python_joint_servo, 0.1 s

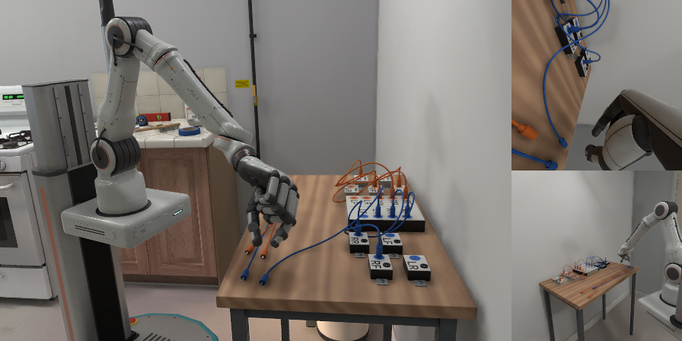R joints 0 14 122 -123 40 68, 670 -162 952, 17 -73 -66, 99 10 13, 7, tips 21 46 176, 22 87 178, 9 62 105, -14 57 94, -31 55 84. Torso joints 468. Base. Camera 1088 -894 1347, -49 83 -28, 87 50 -6
arm.servo_j([0.005, 0.240, 2.137, -2.146, 0.697, 1.195])
arm.gripper.move(0.007)
arm.move_thumb(0.021, 0.046, 0.176)
arm.move_index(0.022, 0.087, 0.178)
arm.move_middle(0.009, 0.062, 0.105)
arm.move_ring(-0.014, 0.057, 0.094)
arm.move_little(-0.031, 0.055, 0.084)
torso.move(0.468)
base.move(0.000, 0.000, 0.000)

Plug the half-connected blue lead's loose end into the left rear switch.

arm.servo_j([0.016, 0.307, 2.163, -2.333, 0.746, 1.219])
arm.move_thumb(0.021, 0.045, 0.176)
arm.move_ring(-0.014, 0.057, 0.093)
arm.move_little(-0.030, 0.055, 0.084)
